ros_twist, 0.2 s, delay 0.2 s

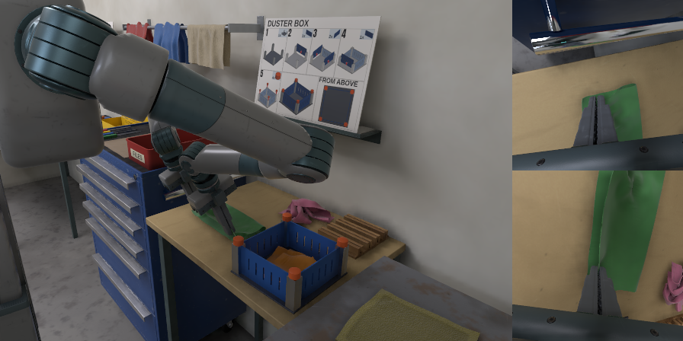R 457 -9 875, 37 2 -93, 93 6 37, 2. L 454 188 875, 37 2 -93, 93 7 37, 2. Base. Camera -32 -847 1428, 54 77 -36, 82 -57 1

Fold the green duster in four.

right_twist: {linear: {x: -0.005, y: 0.000, z: 0.000}, angular: {x: 0.00, y: 0.00, z: 0.00}}
right_gripper: {position: 0.005}
left_twist: {linear: {x: -0.011, y: 0.002, z: 0.000}, angular: {x: 0.00, y: 0.00, z: 0.00}}
left_gripper: {position: 0.003}
cmd_vel: {linear: {x: 0.000, y: 0.000}, angular: {z: 0.00}}
